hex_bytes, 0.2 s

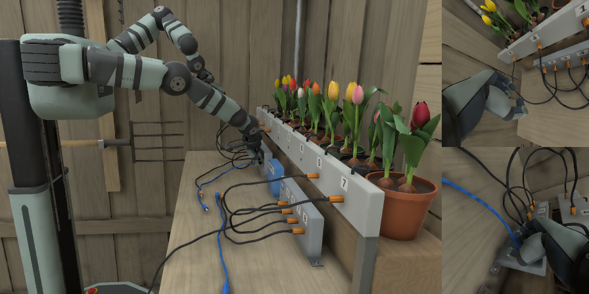R 131 356 1063, 32 95 0, 0 0 100, 0, tips 14 32 89, 15 50 91, 5 38 52, -9 36 47. L -14 167 1224, 0 100 0, -73 0 -68, 12, tips 14 -22 90, 14 -57 91, 6 -37 63, -8 -34 55. Base. Camera 1198, 0 26 97, 100 1 0

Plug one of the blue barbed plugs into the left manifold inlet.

82C81E804800800800FFF7F97D48337FC81D82880080181A7FA7ED80A800800800800800800D948008008008008008008008008008008008008037FF7FD
